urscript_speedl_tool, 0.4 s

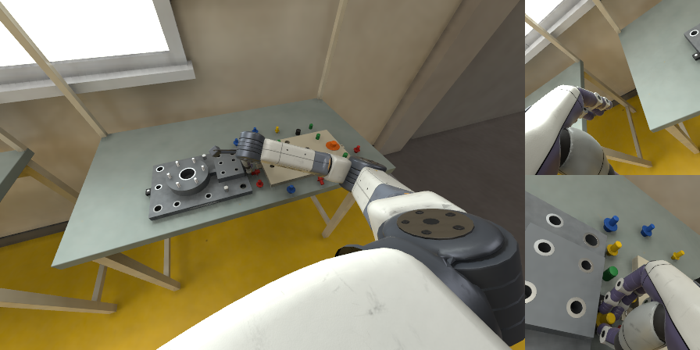R -52 512 462, 0 100 0, -5 0 100, 9, tips 15 33 124, 24 57 126, 6 57 125, -10 40 66, -21 39 60. L -504 217 19, 0 100 0, 47 0 -88, 96, tips 15 12 123, 21 -106 124, 4 -106 125, -13 -107 122, -28 -104 102. Base. Head -28 50. Camera 542, 0 77 64, 100 0 0

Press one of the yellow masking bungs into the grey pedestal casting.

speedl(in_tool([0.000, 0.000, 0.001, 0.00, 0.00, 0.00]), a=5) # right
rq_move(255) # right
set_thumb([0.003, 0.023, -0.006]) # right
set_index([-0.002, -0.015, -0.005]) # right
set_middle([0.000, -0.014, -0.006]) # right
set_ring([0.000, 0.000, -0.007]) # right
set_little([0.000, 0.000, -0.005]) # right
speedl(in_tool([0.000, 0.000, 0.000, 0.00, 0.00, 0.00]), a=5) # left
rq_move(0) # left
set_thumb([0.000, 0.000, 0.000]) # left
set_index([0.000, 0.000, 0.000]) # left
set_middle([0.000, 0.000, 0.000]) # left
set_ring([0.000, 0.000, 0.000]) # left
set_little([0.000, 0.000, 0.000]) # left
set_base([0.000, 0.000, 0.000])
set_head([0.00, 0.00])
